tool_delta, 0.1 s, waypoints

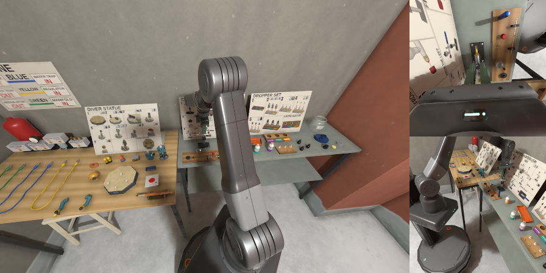R -4 551 656, 1 100 0, 11 0 -99, 10. Base. Head 36 42. Camera 681, 0 67 74, 100 0 0

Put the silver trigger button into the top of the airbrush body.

R500500498500499500506 B500500500 E498498
